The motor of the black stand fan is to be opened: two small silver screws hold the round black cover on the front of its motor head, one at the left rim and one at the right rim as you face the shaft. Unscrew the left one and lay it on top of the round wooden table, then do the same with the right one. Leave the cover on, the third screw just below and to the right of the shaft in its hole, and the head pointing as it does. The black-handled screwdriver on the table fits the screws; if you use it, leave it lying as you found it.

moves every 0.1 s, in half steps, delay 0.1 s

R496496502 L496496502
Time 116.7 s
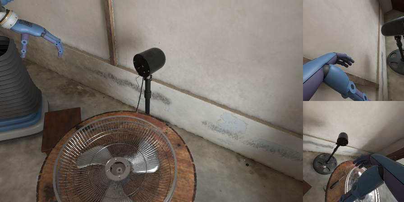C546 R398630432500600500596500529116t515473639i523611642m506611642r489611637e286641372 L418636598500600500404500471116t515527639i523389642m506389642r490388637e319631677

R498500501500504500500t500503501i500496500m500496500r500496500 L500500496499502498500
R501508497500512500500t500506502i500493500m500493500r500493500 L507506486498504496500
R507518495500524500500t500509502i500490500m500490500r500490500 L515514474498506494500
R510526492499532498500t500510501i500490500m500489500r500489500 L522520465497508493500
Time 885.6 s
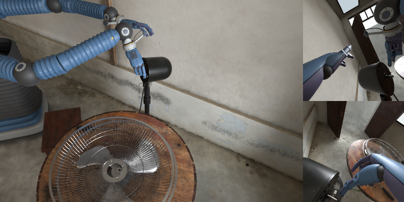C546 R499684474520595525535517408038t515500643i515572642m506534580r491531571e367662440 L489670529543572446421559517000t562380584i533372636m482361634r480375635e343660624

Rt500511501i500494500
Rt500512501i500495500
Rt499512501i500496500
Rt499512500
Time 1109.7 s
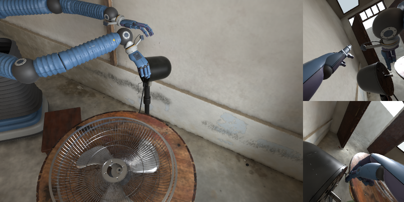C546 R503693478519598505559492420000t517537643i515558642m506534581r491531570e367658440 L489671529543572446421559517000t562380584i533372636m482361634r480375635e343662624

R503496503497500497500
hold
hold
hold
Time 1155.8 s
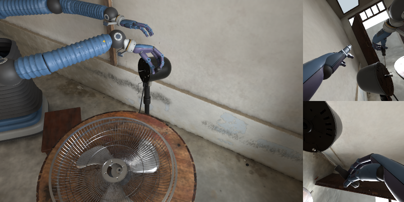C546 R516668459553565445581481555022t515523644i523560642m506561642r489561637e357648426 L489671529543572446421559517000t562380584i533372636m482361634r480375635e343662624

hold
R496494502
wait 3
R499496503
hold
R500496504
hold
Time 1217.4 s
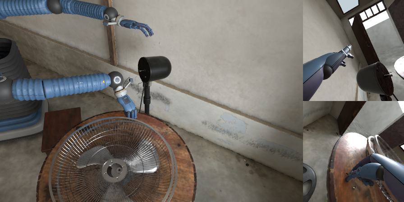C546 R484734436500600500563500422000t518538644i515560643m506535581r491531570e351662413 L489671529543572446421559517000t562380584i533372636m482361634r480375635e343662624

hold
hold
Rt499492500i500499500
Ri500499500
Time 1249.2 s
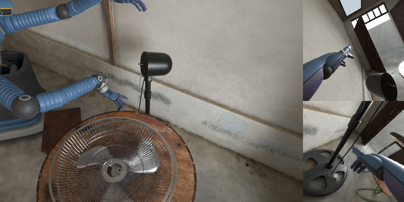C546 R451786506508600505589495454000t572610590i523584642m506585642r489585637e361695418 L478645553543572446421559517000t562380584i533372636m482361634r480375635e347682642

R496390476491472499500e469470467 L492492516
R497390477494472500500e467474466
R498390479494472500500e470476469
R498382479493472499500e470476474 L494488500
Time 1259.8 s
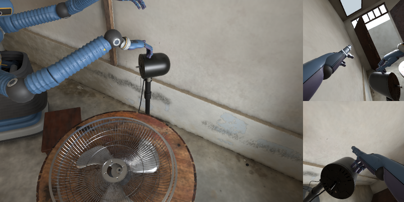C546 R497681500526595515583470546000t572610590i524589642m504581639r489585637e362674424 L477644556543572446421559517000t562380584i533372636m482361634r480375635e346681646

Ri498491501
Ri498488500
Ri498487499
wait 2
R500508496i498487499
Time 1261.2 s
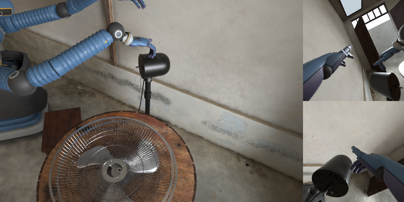C546 R501676497520597513595478521000t572610590i522581642m505575639r489585637e364667431 L477643556543572446421559517000t562380584i533372636m482361634r480375635e346681646

R517494495508534508500
R517494495508536508500
R516496498508536508500
R517496495508534508500
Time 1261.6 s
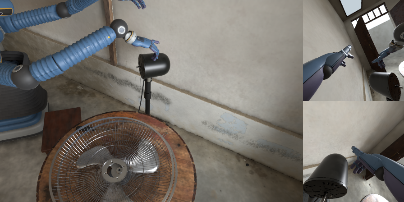C546 R505675496517597515598483494000t572610590i523584642m505575639r489585637e366663437 L477643556543572446421559517000t562380584i533372636m482361634r480375635e346681646

R517496495508534508500
R519504499508536508500e522494554
R520514502509536505500e524496553
R523520503510534502500
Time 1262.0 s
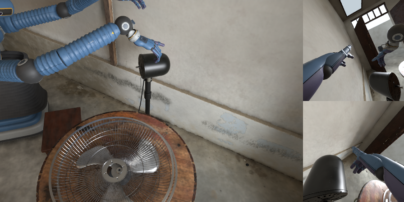C546 R509675494515597517594491468000t572610590i523584642m505575639r489585637e369660445 L477643556543572446421559517000t562380584i533372636m482361634r480375635e346681646

R525524503510534502500
R524526505510536502500
R524526505510536502500
R522524506512534502500
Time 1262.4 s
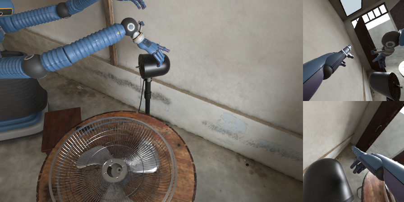C546 R515680495518596520583496444000t572610590i523584642m505575639r489585637e372661453 L477644556543572446421559517000t562380584i533372636m482361634r480375635e346681646

R521526504512534502500
R516536508508528503500
R510544513505522502500e521524545
R503542514503512501500
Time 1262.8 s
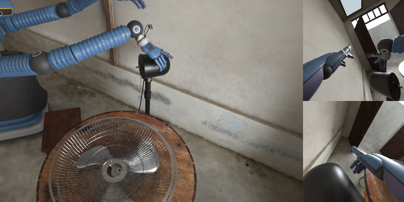C546 R520687496521595523568503426000t572610590i523584642m505575639r489585637e377663462 L477644556543572446421559517000t562380584i533372636m482361634r480375635e346681646

R496534512
R493520509
R493506509
R495498513500496500500
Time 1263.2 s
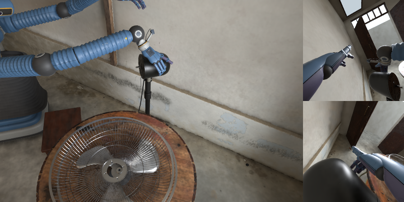C546 R521695499522595523563504423000t572610590i523584642m505575639r489585637e377666462 L477644556543572446421559517000t562380584i533372636m482361634r480375635e346681646

R495496515500492500500
R497498519500486500500
R499498520500482500500
R499498520500480500500
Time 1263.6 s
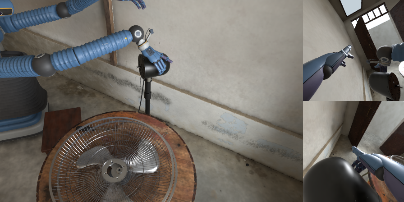C546 R520695501521595524567504426000t572610590i523585642m504578640r489585637e377666462 L477644556543572446421559517000t562380584i533372636m482361634r480375635e346681646

R499498520500478500500
R498498520500478500500
R498498520502480499500
R497498519502482499500
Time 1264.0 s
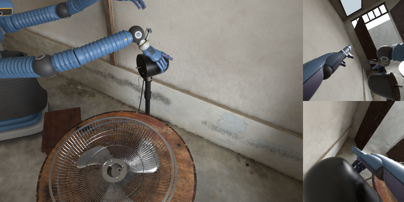C546 R521696505517595527578504437000t572610590i523585642m504578640r489585637e378668462 L477644556543572446421559517000t562380584i533372636m482361634r480375635e346681646

R495498515500482500500
R496496512500486500500
R496496510500490500500e508506518
Re508506518
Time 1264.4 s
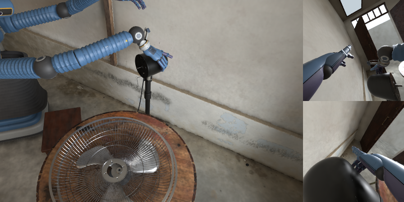C546 R521696508514595529585504447000t572610590i523585642m504577640r489585637e378669461 L477644556543573446421559517000t562380584i533372636m482361634r480375635e346681646

hold
hold
hold
hold
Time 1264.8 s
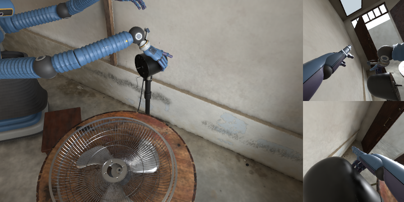C546 R521696508513595529586504449000t572610590i523585642m504577639r489585637e378668462 L477644556542573446421559517000t562380584i533372636m482361634r480375635e346681646

hold
hold
R495494504
R494490507501498497500
R495488509501496497500
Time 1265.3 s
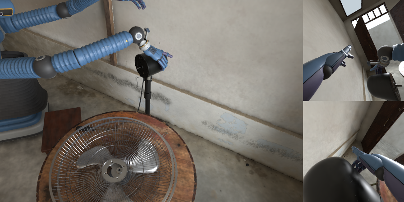C546 R520696508513595529586504449000t572610590i523585642m504578640r489585637e378668461 L477644556543572446421559517000t562380584i533372636m482361634r480375635e346681646

R493486509499494498500
R492484512498494496500
R492484512498494496500
R494486511498494496500i500499500
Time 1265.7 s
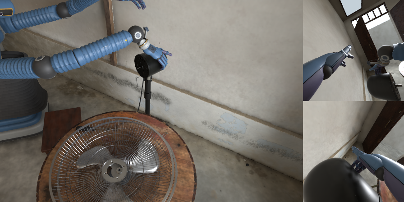C546 R520694510514595530588502452000t572610590i523585642m504579640r489585637e377668460 L477644556543572446421559517000t562380584i533372636m482361634r480375635e346681646

R494486511498492496500
R494490511499492498500i500498500
R494492511500490500500
R494494511500490500500i499497501
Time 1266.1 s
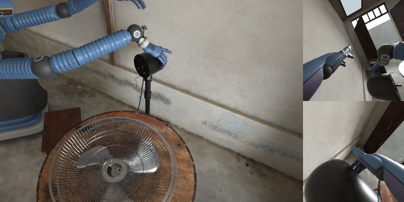C546 R520693511514595529590500456000t572610590i523585642m504579640r489585637e377668460 L477644556543572446421559517000t562380584i533372636m482361634r480375635e346681646

R495494509500492500500
hold
Ri500499499
R494496502i501500498
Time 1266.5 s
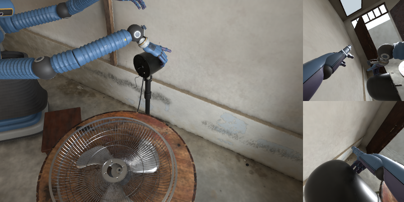C546 R519692513512595530592500461000t572610590i522584643m504578640r489585637e377668460 L477644556543572446421559517000t562380584i533372636m482361634r480375635e346681646

Ri502501498
hold
hold
R502492495i500500501
R508484488i499500501
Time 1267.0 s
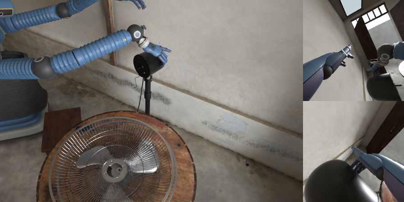C546 R519692513512595530592500461000t572610590i524585641m504579640r489585637e377668460 L477644556543572446421559517000t562380584i533372636m482361634r480375635e346681646

R509468481
R506450478
R495428478e502478536
R483412479
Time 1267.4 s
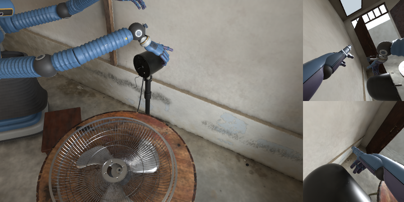C546 R522687509512595530592501461000t572610590i523585642m505575639r489585637e378667463 L477644556543572446421559517000t562380584i533372636m482361634r480375635e346681646

R468402481499498498500
R459416478496494500500
R438442476490488502500
R414458475486480503500e469486424
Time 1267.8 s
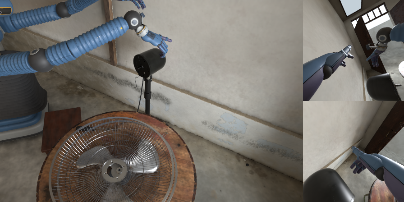C546 R516670504512595529593500463000t572610590i523585642m505575639r489585637e375659462 L477644556543572446421559517000t562380584i533372636m482361634r480375635e346681646

R402468471484476504500e462492414
R399470475483476505500e464496424
R399470477483476505500e465498430
R399474477483476505500e467500436
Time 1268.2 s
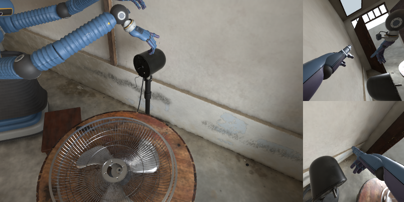C546 R497663498506598520598498478000t572610590i523585642m505575639r489585637e366656443 L477644556543573446421559517000t562380584i533372636m482361634r480375635e346681646

R399480477484474504500e467506436
R397486482486474503500e464512435
R396496489491474504500e472530438
R395506498493472503500e474548437
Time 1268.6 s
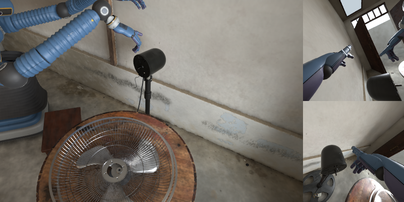C546 R476660493502600509600499496000t572610590i523585642m505575639r489585637e356656427 L477644556543572446421559517000t562380584i533372636m482361634r480375635e346681646

R395512498492472501500
R395508498494474500500
R400506500494476502500e476544453
R414506501496478502500e486544465
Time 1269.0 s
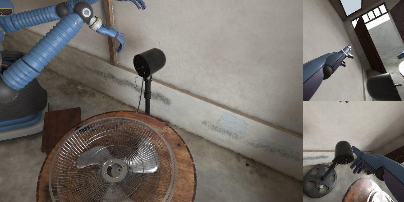C546 R455662491501600503599499515000t572610590i523585642m505575639r489585637e349664413 L477644556542573446421559517000t562380584i533372636m482361634r480375635e346681646

R435508501496482502500e487532473
R453504502496488502500
R473498503
R488496503501498502500
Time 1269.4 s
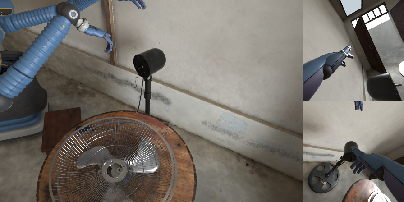C546 R441664491500600500596500528000t572610590i523585642m505575639r489585637e344670406 L477644556543573446421559517000t562380584i533372636m482361634r480375635e346681646

hold
hold
R498496501
hold
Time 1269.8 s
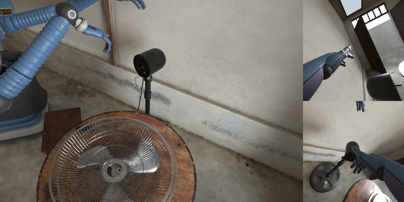C546 R439664491500600500596500529000t572610590i523585642m505575639r489585637e344670405 L477644556542573446421559517000t562380584i533372636m482361634r480375635e346681646

hold
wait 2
R497496499
hold
R498496501
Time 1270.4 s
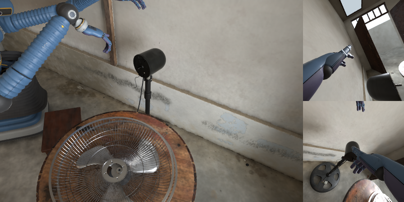C546 R439664491499600500596500529000t572610590i523585642m505575639r489585637e344670405 L477644556543572446421559517000t562380584i533372636m482361634r480375635e346681646

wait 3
Rt503497502i500501501
Rt515473517i500507501m500506501r500502500
Rt510433539i500516501m501517503r500508501
Rt475397549i500521500m501522505r500515500
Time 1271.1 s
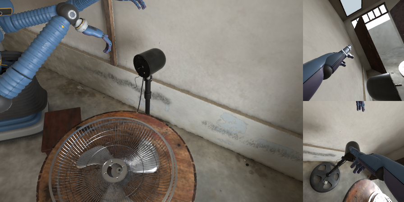C546 R440664491499600500596500529000t582596600i523589643m505578640r489586637e344670405 L477644556543572446421559517000t562380584i533372636m482361634r480375635e346681646

Rt437393533i500518499m501525502r500517499
Rm501520500r500516499
Rt466466497m500513498r500511500
Rt486486496m500506499r500507500
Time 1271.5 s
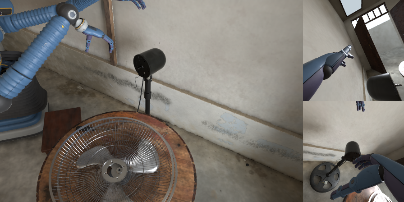C546 R440664491500600500596500529112t527482642i523610642m506608643r489607637e344670405 L477644556543572446421559517000t562380584i533372636m482361634r480375635e346681646

Rt490494497
hold
hold
hold
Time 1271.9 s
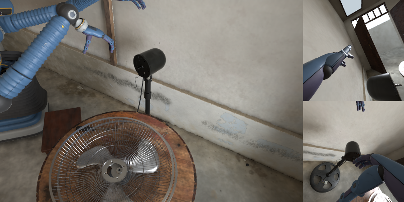C546 R440664491499600500596500529116t515473638i523610642m506611642r489611637e344670405 L477644556543572446421559517000t562380584i533372636m482361634r480375635e346681646

hold
hold
hold
hold
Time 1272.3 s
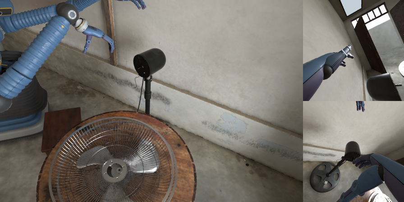C546 R440664491499600500596500529116t515473638i523610642m506611642r489611637e344670405 L477644556543572446421559517000t562380584i533372636m482361634r480375635e346681646

hold
hold
hold
hold
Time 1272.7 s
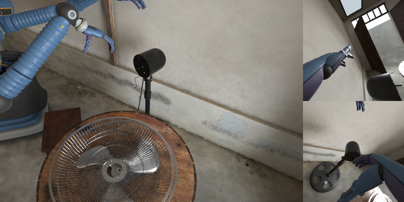C546 R440664491499600500596500529116t515473638i523610642m506611642r489611637e344670405 L477644556543572446421559517000t562380584i533372636m482361634r480375635e346681646

done
